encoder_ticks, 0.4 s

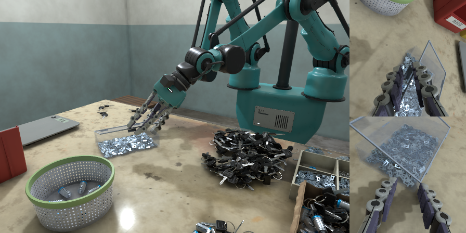R joints 14 42 163 6 38 -9, 650 -311 25, 78 -12 -62, -15 -99 0, 36. L joints -28 57 120 10 43 48, 785 -252 89, 59 -44 -68, 19 -74 65, 17. Torso joints 38. Camera 1244 166 346, -79 -50 -35, -54 84 1
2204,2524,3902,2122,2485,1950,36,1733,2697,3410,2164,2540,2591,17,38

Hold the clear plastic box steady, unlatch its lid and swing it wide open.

2204,2524,3902,2123,2485,1949,36,1730,2686,3391,2167,2542,2599,12,38
